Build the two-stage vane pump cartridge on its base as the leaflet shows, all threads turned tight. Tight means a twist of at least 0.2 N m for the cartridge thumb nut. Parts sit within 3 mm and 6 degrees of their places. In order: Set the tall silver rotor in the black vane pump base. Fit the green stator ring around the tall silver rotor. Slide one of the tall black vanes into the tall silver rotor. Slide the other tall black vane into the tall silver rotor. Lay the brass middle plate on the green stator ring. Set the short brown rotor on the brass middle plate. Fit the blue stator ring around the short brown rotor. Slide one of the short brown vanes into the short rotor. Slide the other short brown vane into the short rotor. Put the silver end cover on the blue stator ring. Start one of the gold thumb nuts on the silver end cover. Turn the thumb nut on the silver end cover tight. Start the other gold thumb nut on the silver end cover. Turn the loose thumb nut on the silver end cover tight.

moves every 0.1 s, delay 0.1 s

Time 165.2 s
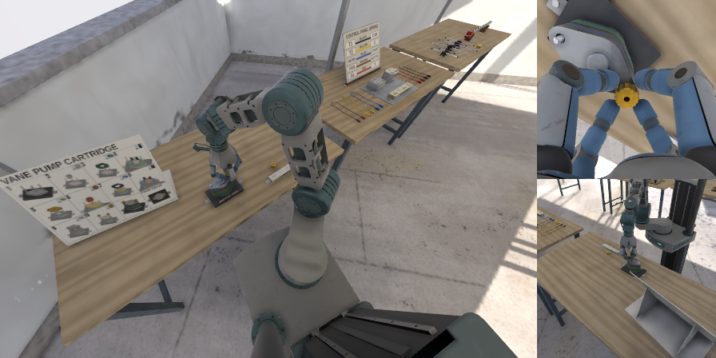C556 R458654360500600500568500574030t500476657i525500658m500525658r475500657e513553330

R500500500500441500500
R501499500499441500500r499500500
R499500500499440500500
R499500501500440500500
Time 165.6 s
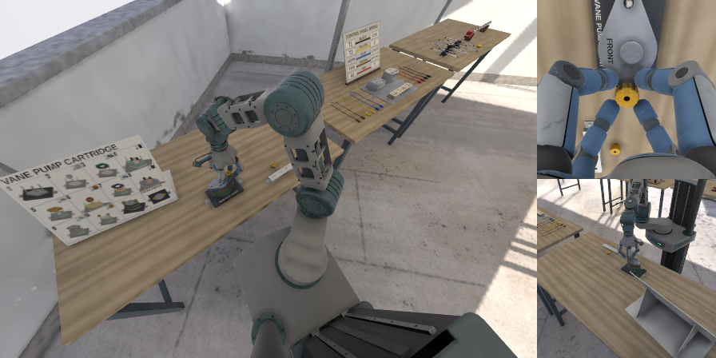C556 R458654360500600500499500600031t500475658i525500658m500525658r475500657e513554330

R500500500500441500500
R501500500500441500500
R500500500500441500500
R500500500500441500500
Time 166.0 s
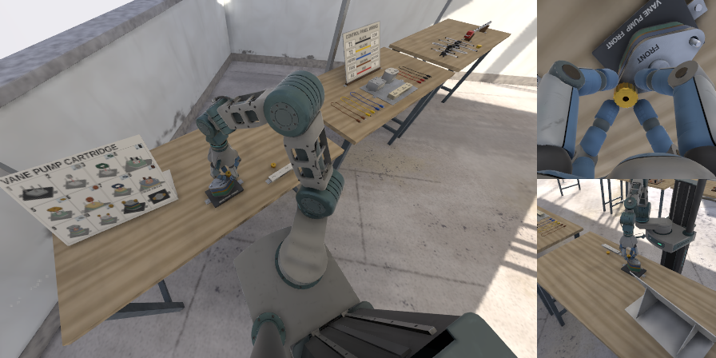C556 R458654360500600500416500555031t500475658i525500658m500525658r474500657e514554330

R500500500500441500500
R500500500500441500500
R500500500500441500500e502504500
R500500500500441500500
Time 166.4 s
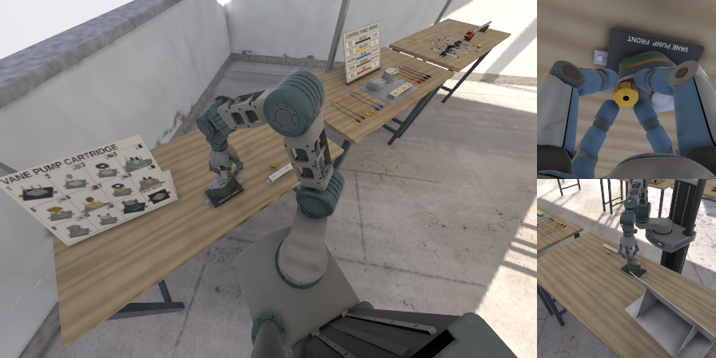C556 R458654360500600499404500472031t500475658i525500658m500525658r474500657e514554330

R500500500501440500500
R499499500501440500500
R499499499500441500500
R500500500500441500500
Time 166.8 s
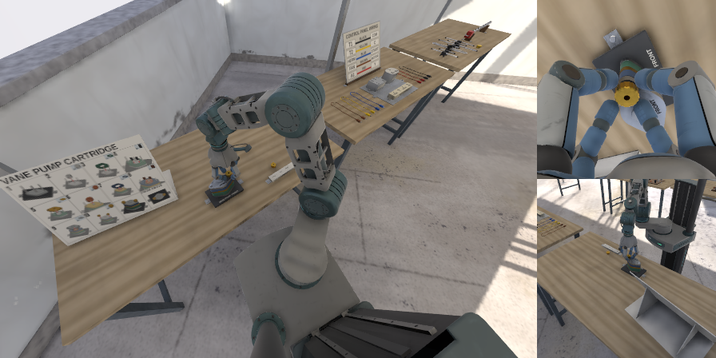C556 R458654360500600500450500414031t500475658i525500658m500525658r474500657e514555330

R500500500500441500500
R500500499500441500500
R500500500500441500500
R501500500500441500500
